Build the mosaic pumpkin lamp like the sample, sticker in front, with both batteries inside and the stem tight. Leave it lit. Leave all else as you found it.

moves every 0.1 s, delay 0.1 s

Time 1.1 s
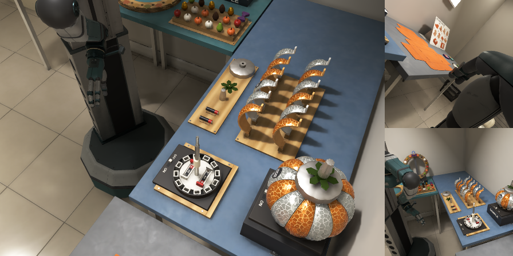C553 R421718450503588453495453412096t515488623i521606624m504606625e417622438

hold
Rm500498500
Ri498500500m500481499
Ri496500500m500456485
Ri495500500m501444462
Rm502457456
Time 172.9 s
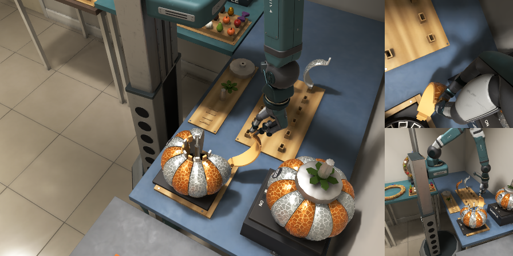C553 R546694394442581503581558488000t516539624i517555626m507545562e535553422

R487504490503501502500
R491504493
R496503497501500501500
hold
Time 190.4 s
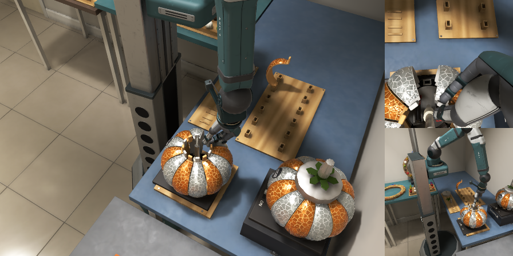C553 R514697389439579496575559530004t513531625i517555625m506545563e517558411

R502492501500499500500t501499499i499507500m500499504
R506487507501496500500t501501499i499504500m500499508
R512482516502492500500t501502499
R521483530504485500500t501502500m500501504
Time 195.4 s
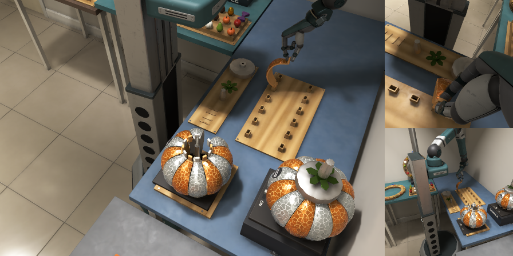C553 R588699480499590456419525552000t515539624i517555626m507543568e577566488

R500493499500501500500
R500487498m500500497
R495488501500500500500
R489491506500498500500
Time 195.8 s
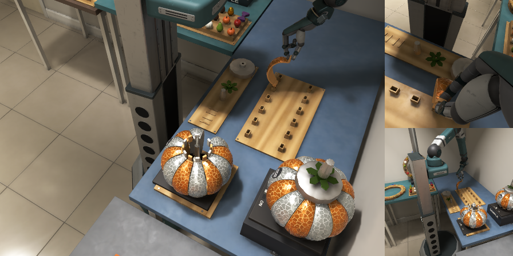C553 R588696479499590456419525553000t515539624i517555626m507544565e576564487

R485493510500496500500m500501499
R482495511500496500500
R483496509500496500500
R486494506500497500500
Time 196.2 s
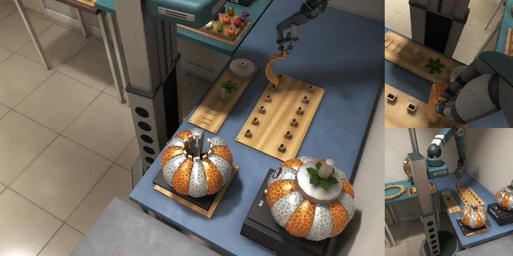C553 R582693483502590455417526549000t515539624i516555626m507544563e573559491

R487487499499501499500
R485481492499505498500
R479481481497512497500t502508498
R473485470496519497500
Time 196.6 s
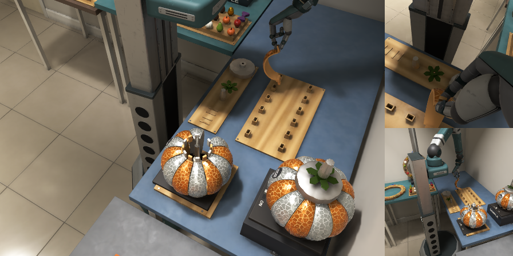C553 R576688483503589455418528549000t515540623i516556626m507545563e569552491

R470493462496524497500
R469500459495528498500
R468504458495530499500
R469506459495531500500
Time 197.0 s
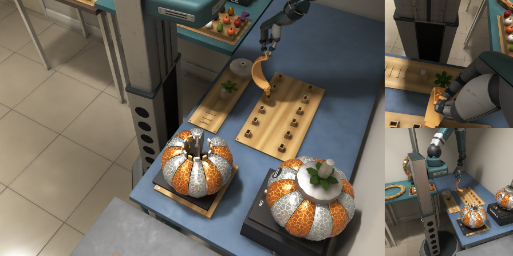C553 R563685467490586450441535573000t516540624i516556626m507545563e564546476

R469506459495533501500
R469506458496534501500
R469506457495536501500
R469505457495537501500
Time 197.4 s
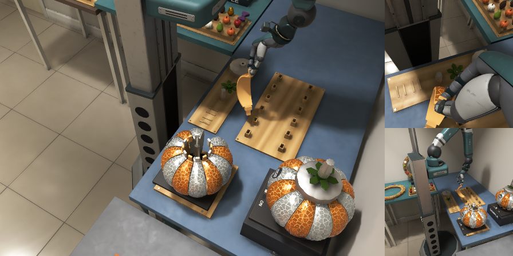C553 R547687448465583456483540590000t516540624i516556626m507545563e558547453

R471503458494535500500
R473501459494532499500
R477499463493527498500
R483499469492521497500
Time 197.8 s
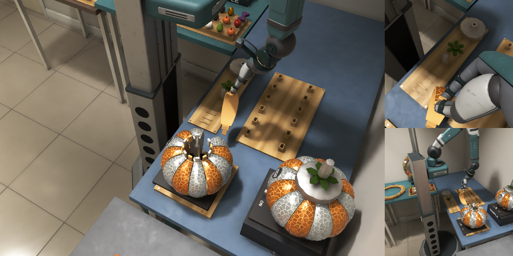C553 R532689429446581475531547583000t516540624i516556626m507545563e542548431

R490501477494513498500
R495503486496507499500
R499504493498503499500t500509497
R502503498499501500500
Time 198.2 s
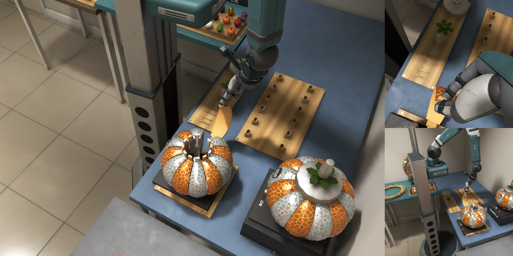C553 R525689419444581481550552569000t516540624i516556626m507545563e532548425

hold
hold
hold
hold
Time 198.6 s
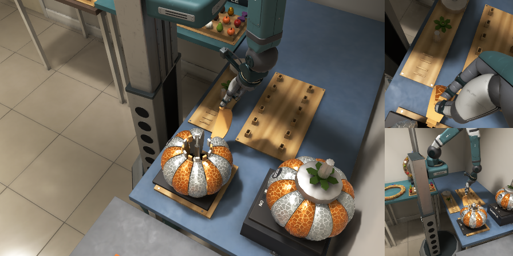C553 R526690418444580481551552569000t516540624i516556626m507545563e532548425

R497500495501499500500
R493501490502499499500
R490503485503499499500
R489505483504498499500
